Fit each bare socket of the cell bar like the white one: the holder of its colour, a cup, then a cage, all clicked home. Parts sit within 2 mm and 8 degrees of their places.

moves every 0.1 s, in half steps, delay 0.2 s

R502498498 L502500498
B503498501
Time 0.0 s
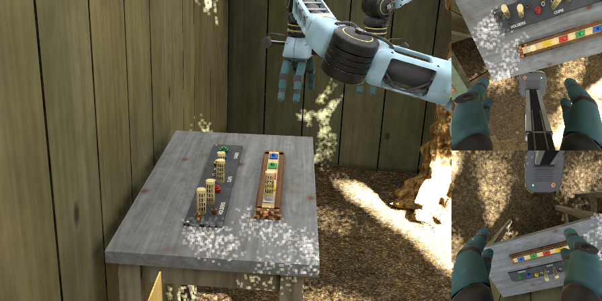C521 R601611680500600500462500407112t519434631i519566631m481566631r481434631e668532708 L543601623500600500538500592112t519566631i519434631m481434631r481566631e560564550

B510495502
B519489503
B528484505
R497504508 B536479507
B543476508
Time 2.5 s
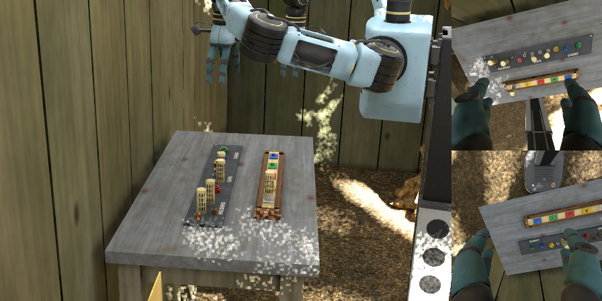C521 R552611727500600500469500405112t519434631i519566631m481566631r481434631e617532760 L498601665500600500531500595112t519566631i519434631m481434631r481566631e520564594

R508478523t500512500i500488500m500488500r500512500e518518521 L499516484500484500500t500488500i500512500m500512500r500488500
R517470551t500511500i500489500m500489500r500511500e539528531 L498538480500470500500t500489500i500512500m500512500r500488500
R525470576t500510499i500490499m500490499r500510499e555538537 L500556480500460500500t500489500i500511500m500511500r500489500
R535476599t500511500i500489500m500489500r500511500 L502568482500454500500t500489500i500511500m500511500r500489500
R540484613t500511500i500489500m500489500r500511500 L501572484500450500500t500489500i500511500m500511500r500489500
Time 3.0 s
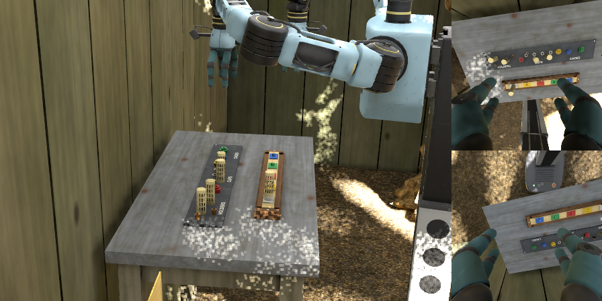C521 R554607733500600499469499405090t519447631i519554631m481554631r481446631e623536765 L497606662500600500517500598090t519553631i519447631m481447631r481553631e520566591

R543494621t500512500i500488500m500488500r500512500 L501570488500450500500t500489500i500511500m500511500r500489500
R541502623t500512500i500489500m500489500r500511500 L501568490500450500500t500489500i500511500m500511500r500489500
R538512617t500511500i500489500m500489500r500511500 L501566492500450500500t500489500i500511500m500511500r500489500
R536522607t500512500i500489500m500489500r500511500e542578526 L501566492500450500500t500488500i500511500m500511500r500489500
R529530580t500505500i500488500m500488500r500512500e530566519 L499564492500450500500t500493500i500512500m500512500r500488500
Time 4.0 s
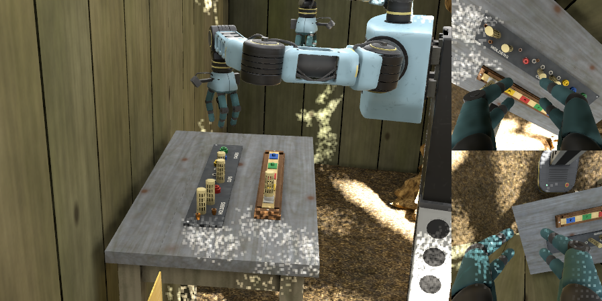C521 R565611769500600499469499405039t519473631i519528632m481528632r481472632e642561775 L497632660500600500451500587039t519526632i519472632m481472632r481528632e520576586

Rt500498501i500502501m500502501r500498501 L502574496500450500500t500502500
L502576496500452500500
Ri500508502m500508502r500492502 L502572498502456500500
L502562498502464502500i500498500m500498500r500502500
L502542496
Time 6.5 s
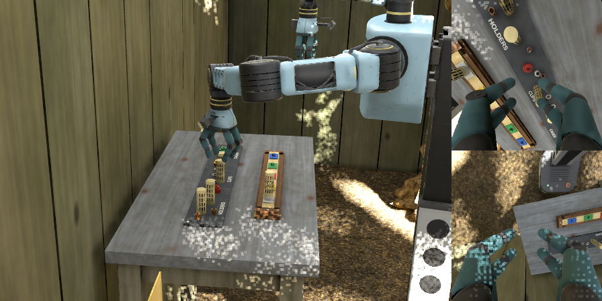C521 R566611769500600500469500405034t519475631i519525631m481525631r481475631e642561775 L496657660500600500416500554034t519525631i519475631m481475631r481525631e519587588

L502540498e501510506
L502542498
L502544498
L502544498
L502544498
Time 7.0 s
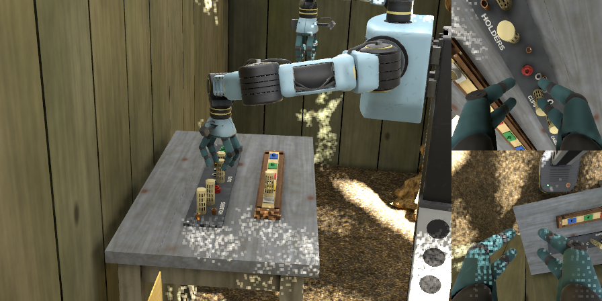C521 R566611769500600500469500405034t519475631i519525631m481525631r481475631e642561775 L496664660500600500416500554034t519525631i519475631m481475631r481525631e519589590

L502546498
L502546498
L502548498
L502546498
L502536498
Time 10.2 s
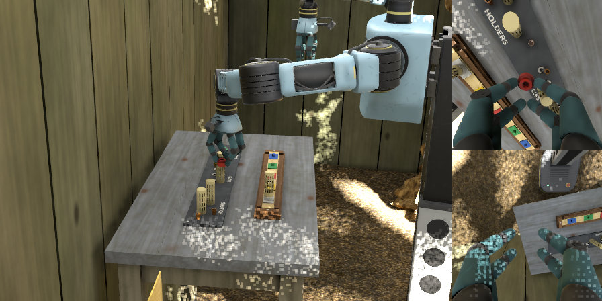C521 R566611769500600500469500405034t519475631i519525631m481525631r481475631e642561775 L501659662499600501419499558022t519518631i519480632m481492628r481509628e519587589

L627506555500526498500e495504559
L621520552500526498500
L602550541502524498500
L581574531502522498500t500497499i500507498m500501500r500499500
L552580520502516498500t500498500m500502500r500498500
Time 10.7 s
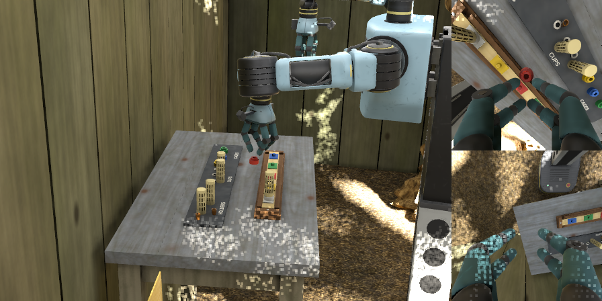C521 R566611769500600500469500405034t519475631i519525631m481525631r481475631e642561775 L528658675500600500432500573008t519512630i519488630m481492628r481509628e518588601

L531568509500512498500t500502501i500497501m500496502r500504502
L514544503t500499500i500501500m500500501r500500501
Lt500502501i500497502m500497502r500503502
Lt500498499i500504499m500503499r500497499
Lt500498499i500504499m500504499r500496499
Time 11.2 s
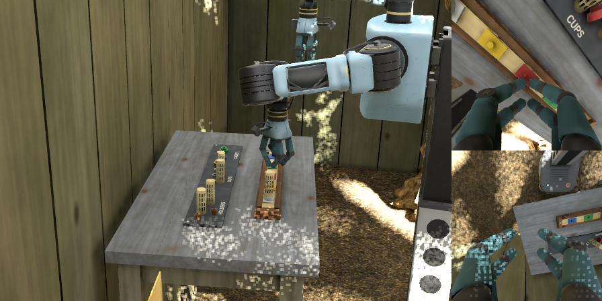C521 R566611769500600500469500405034t519475631i519525631m481525631r481475631e642561775 L537671678501600500439501580004t519511630i519491629m481491629r481510629e519594607

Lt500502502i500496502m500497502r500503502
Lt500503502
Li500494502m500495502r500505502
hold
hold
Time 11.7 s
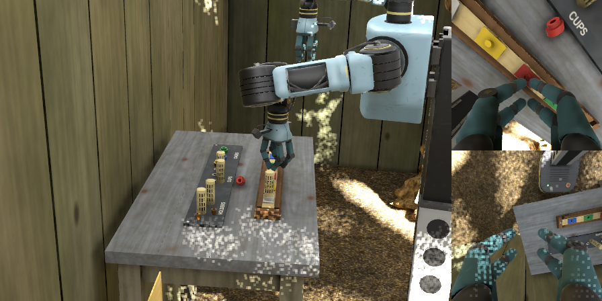C521 R566611769500600500469500405034t519475631i519525631m481525631r481475631e642561775 L537672678501600500440501580007t519512631i519489631m481489631r481511631e519595607

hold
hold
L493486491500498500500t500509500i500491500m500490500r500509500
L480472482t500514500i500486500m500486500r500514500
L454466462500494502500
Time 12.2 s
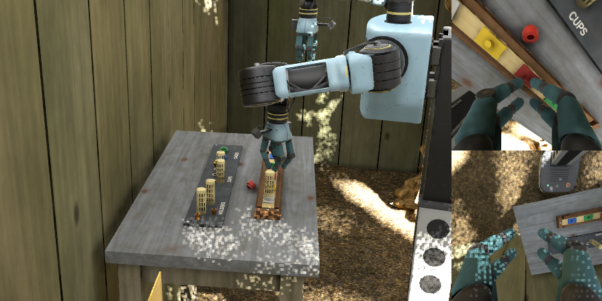C521 R566611769500600500469500405034t519475631i519525631m481525631r481475631e642561775 L537672678501600500440501580009t519513631i519487631m481488631r481513631e519595607

L429470444500490502500
L411486429500488502500
L407502426500486502500
L424518438
L446528457498492502500
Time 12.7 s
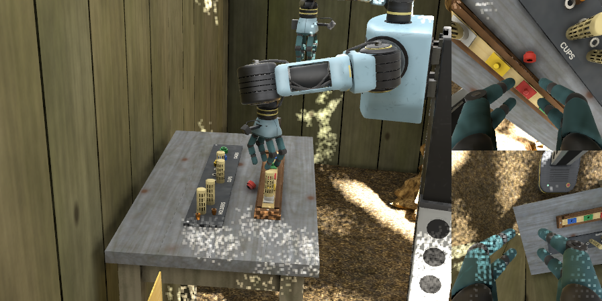C521 R566611769500600500469500405034t519475631i519525631m481525631r481475631e642561775 L525667669501600500435500576037t519526631i519474631m481474631r481526631e519591594

L472524474
hold
hold
hold
hold
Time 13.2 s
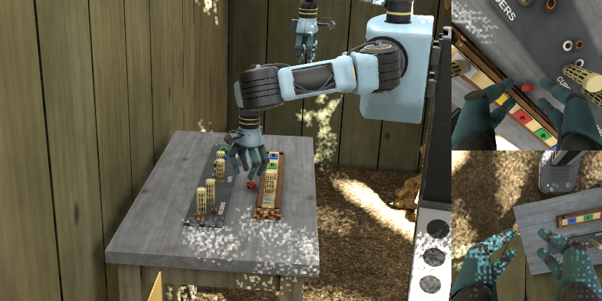C521 R566611769500600500469500405034t519475631i519525631m481525631r481475631e642561775 L516671663500600500432500573037t519527631i519473631m481474631r481527631e519592590

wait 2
L498500498502506500500t500498500i500502500m500503500r500497500
L496504500502512500500t500495498i500508498m500508498r500492498
L496508498502518500500t500498500i500502500m500502500r500498500
L496514498500520500500t500495499i500507499m500507499r500493499
L496520498500518500500t500500501i500500501m500501500r500499500
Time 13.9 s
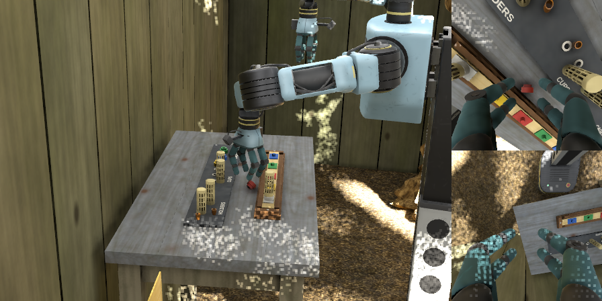C521 R566611769500600500469500405034t519475631i519525631m481525631r481475631e642561775 L515671663500600500434500575034t519525631i519475631m481476631r481525631e519592590

L498524498500514500500t500496499i500506499m500506499r500493499
L500526498t500501501i500498501m500498501r500502501
L502526498
L502524498i500497501
L502522498
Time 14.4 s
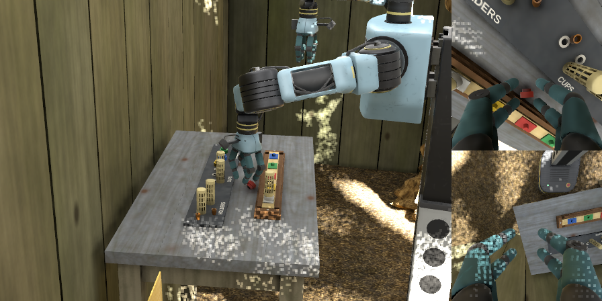C521 R566611769500600500469500405034t519475631i519525631m481525631r481475631e642561775 L514675663500600500443500582025t519521630i519481630m481481630r481519630e519593591

L502518498
L502514498
hold
hold
hold
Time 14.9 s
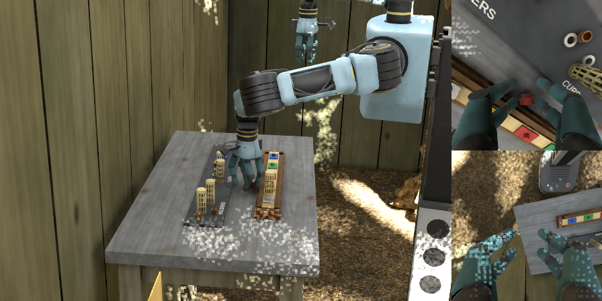C521 R566611769500600500469500405034t519475631i519525631m481525631r481475631e642561775 L515680663500600500443500582029t519523631i519478631m481478631r481522631e520596592

hold
hold
hold
hold
Lt500494500i500505500m500505500r500494500
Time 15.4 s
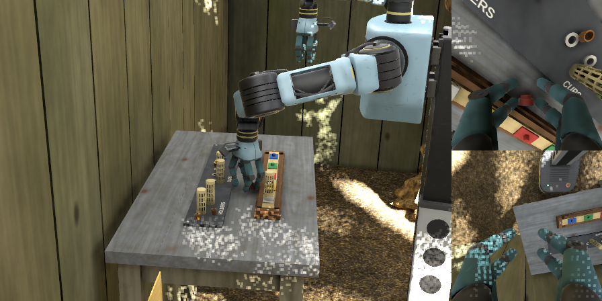C521 R566611769500600500469500405034t519475631i519525631m481525631r481475631e642561775 L515680663500600500443500582029t519523631i519478631m481478631r481522631e520596592

hold
Lt500494500i500505500m500506500
Lt500494500i500505500m500501500r500499500
Li500505500
Lt500497499i500504499m500507498r500493498
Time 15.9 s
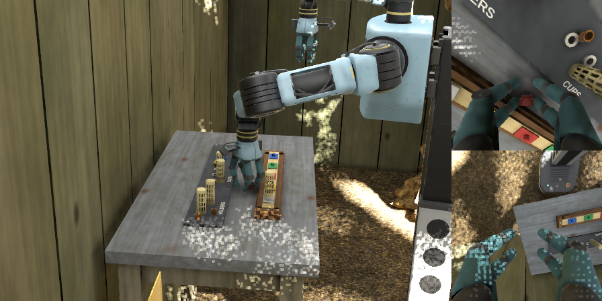C521 R566611769500600500469500405034t519475631i519525631m481525631r481475631e642561775 L515680663500600500443500582019t519517631i519482631m481481632r481519632e520596592

Lt500498498i500505498m500509497r500490497
Lt500496498i500506498m500511497r500488497
hold
hold
hold
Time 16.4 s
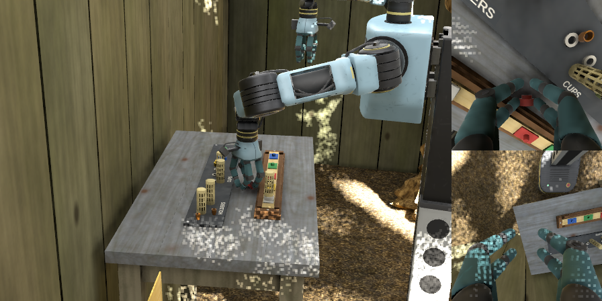C521 R566611769500600500469500405034t519475631i519525631m481525631r481475631e642561775 L514680663500600500443500582006t519511630i519489630m481482631r481518632e520596592

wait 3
L500494498
L500486498
L500464498
L502442498
L502414498
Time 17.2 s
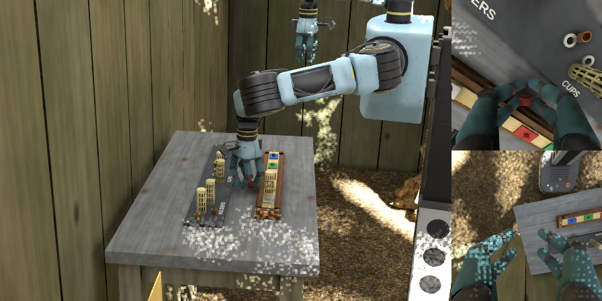C521 R566611769500600500469500405034t519475631i519525631m481525631r481475631e642561775 L514678663500600500443500582002t519510629i519492629m481482632r481518632e520595591

L502392496e496448480
L502378496e497438484
L502372496
L502374498
L502386498
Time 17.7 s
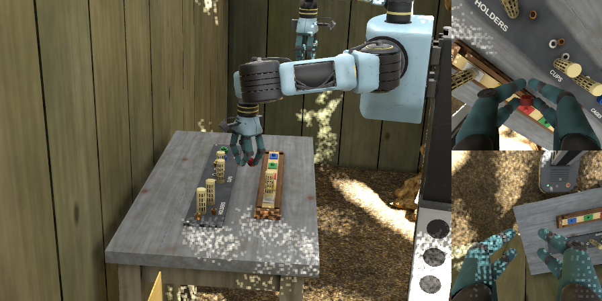C521 R566611769500600500469500405034t519475631i519525631m481525631r481475631e642561775 L514657663500600501443499582002t519510629i519492629m481482632r481518632e519585588

L502420496
hold
hold
hold
hold
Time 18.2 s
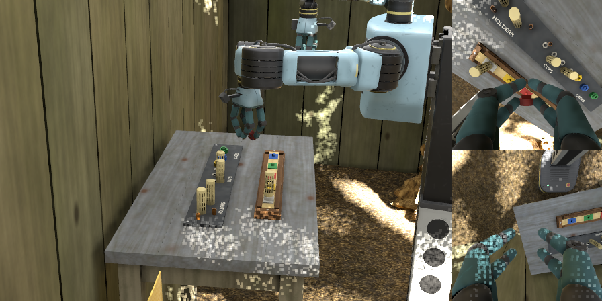C521 R566611769500600500469500405034t519475631i519525631m481525631r481475631e642561775 L514642662500600500443499582002t519510629i519492629m481482632r481518632e519578586

hold
L500502502504504500500
L495510507512514499500
L487522515524528502500
L480532524539542507500
L473540531552558516500e516534448
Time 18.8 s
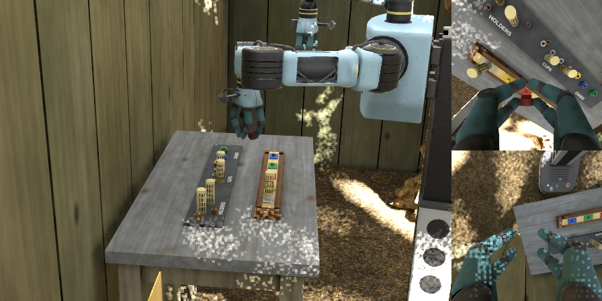C521 R566611769500600500469500405034t519475631i519525631m481525631r481475631e642561775 L513643664500600506449495586002t519510629i519492629m481482632r481518632e520580585

L465540535563572529500e522536436
L459536534568582546500
L454524524572588564500
L455510512571588582500
L459496496567584601500
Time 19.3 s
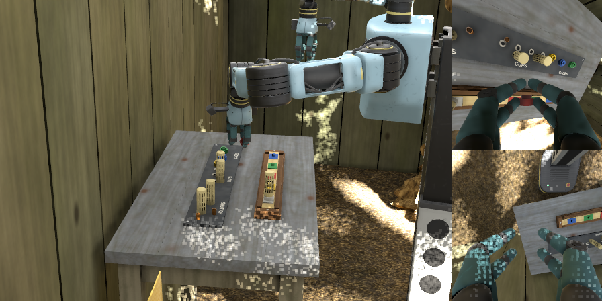C521 R566611769500600500469500405034t519475631i519525631m481525631r481475631e642561775 L506651672494588547501453588002t519509629i519492629m481482632r481518632e524588573

L470482479560576613500
L481472466553564620500e565526420
L494464454543552619500e564520430
L504460451534540611500e559514441
L512462453527530598500e552508451
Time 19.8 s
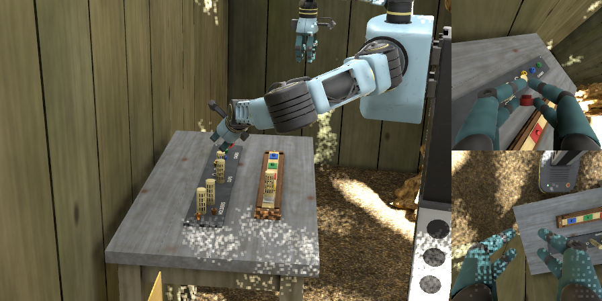C521 R566611769500600500469500405034t519475631i519525631m481525631r481475631e642561775 L499647670478548585577456546002t519509629i519492629m481482632r481518632e536594556

L514468459521520578500e539502464
L515476469515512557500e528498475
L510484481509506533500e515498487
hold
hold
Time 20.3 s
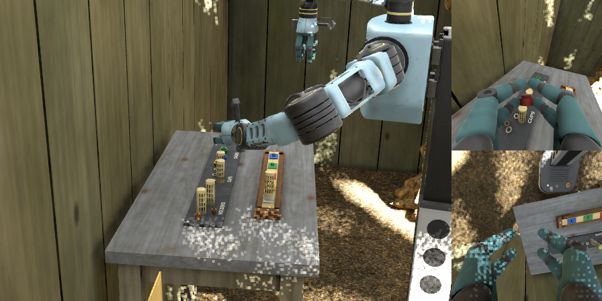C521 R566611769500600500469500405034t519475631i519525631m481525631r481475631e642561775 L501640663472522593596498529002t519509629i519492629m481482632r481518632e544594548

hold
hold
L502520500
L502542500500500502500
L502574500
L502596500
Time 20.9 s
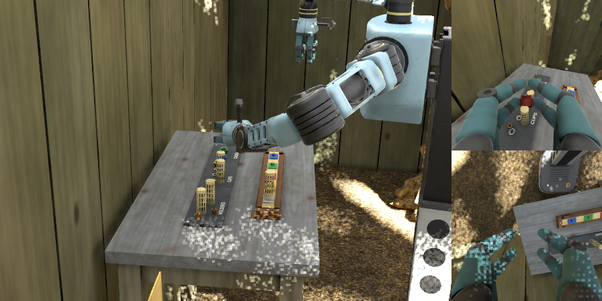C521 R566611769500600500469500405034t519475631i519525631m481525631r481475631e642561775 L501641662472521594596500529002t519509629i519492629m481482632r481518632e544596549

L502610498
L502612498
L504600498
L504586498498500500500
L502566498
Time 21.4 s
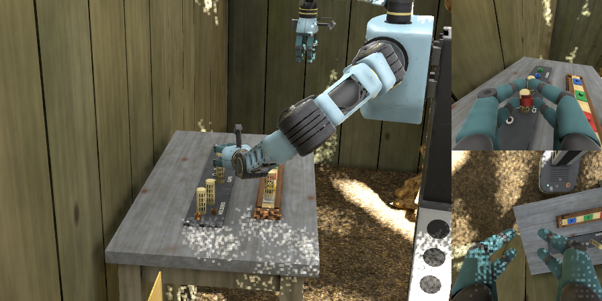C521 R566611769500600500469500405034t519475631i519525631m481525631r481475631e642561775 L501661663472520594596500529002t519509629i519492629m481482632r481518632e540605555

L502548498
L502534498
L502522498
L502516500
L502512500
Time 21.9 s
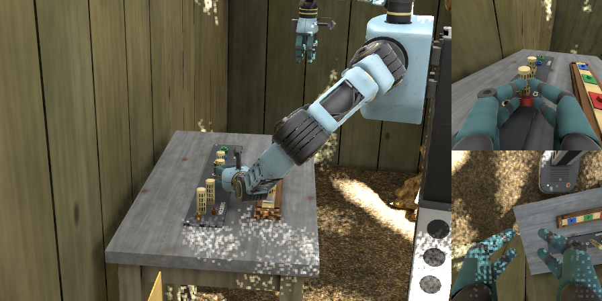C521 R566611769500600500469500405034t519475631i519525631m481525631r481475631e642561775 L501673662472521594596501528002t519509629i519492629m481482632r481518632e539610560

hold
hold
hold
hold
Lr500490497
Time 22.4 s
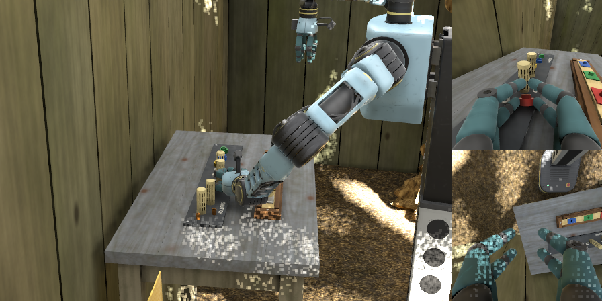C521 R566611769500600500469500405034t519475631i519525631m481525631r481475631e642561775 L501675662472521594596501529002t519509629i519492629m481482632r481518632e539611560

Lt500504501i500495501m500506498r500494498
Lt500512502i500488502m500498499r500502499
Lt500516502i500483502m500492500r500508499
Lt500514501i500485501m500492499r500508499
Lt500508500m500493500r500508499
Lr500504500
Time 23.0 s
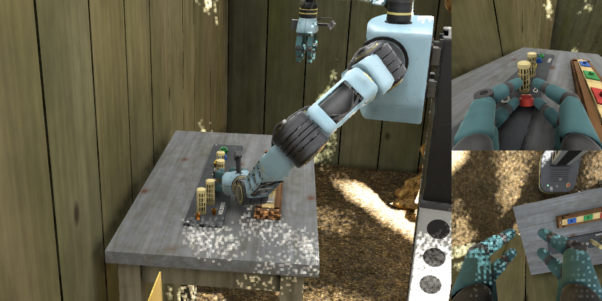C521 R566611769500600500469500405034t519475631i519525631m481525631r481475631e642561775 L501675662472521594596501529020t519519631i519483631m481479631r481520632e539611560

Lm500499500r500501500
hold
hold
L500486498
L500468498
L502442498
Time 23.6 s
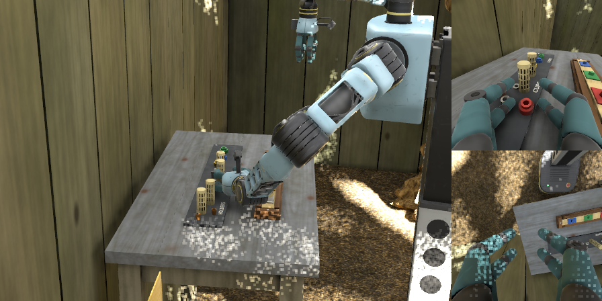C521 R566611769500600500469500405034t519475631i519525631m481525631r481475631e642561775 L501675663472521594596501529038t519527631i519473631m481473631r481527631e539611560

L502418498
L502394500
L502374500
L504366500
L504372500
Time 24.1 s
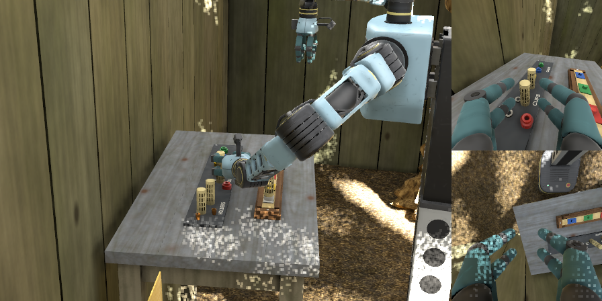C521 R566611769500600500469500405034t519475631i519525631m481525631r481475631e642561775 L501661662472521593596501529038t519527631i519473631m481473631r481527631e540605555

L504410500
L504450500
L502482500
hold
hold
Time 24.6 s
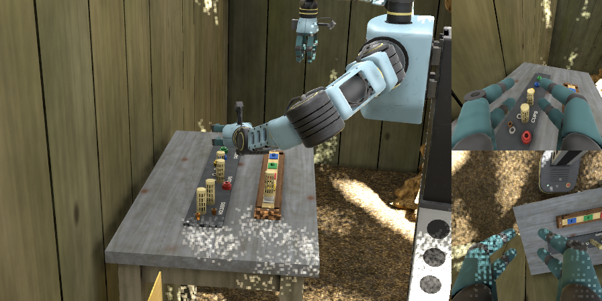C521 R566611769500600500469500405034t519475631i519525631m481525631r481475631e642561775 L501641662472521594596501529038t519527631i519473631m481473631r481527631e544596548

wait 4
L502500500
hold
hold
hold
L500502502498500496500
L495510508491498491500
L485522517480498484500
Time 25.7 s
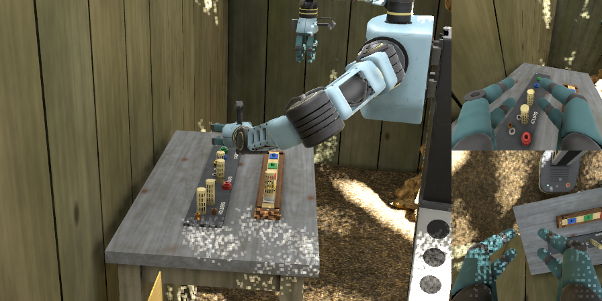C521 R566611769500600500469500405034t519475631i519525631m481525631r481475631e642561775 L501641663472521594596500529038t519527631i519473631m481473631r481527631e544596548

L476536526468496475500
L473544533457492466500e452494544
L475548530444490459500e447494555
L484544525436488453500e443490563
L495534516428486452500e437478578
